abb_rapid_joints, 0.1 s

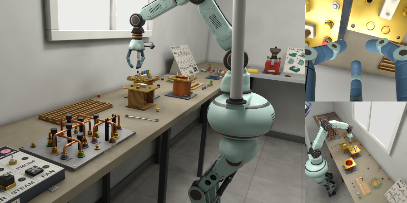R joints -11 24 90 -2 60 -63, 514 94 1065, 0 -1 -100, 26 97 -1, 34, tips 0 -25 147, 22 12 146, -22 12 146. Torso joints 303. Base. Camera -290 1419 1306, 44 -85 -28, -88 -47 5
MoveAbsJ [-10.6,24.5,89.9,-1.6,60.3,-63.5], vmax, fine, tool0;
g_MoveTo 34.3;
Set_thumb [0.0,-25.2,146.6];
Set_index [22.1,12.4,146.5];
Set_middle [-21.6,12.5,146.4];
Set_torso [303.5];
Set_base [0.0,0.0,0.0];

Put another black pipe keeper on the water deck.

MoveAbsJ [-10.9,24.4,90.0,-1.7,60.2,-63.2], vmax, fine, tool0;
g_MoveTo 34.6;
Set_index [22.0,12.3,146.5];
Set_middle [-21.5,12.4,146.5];
Set_base [0.8,-19.0,-0.1];
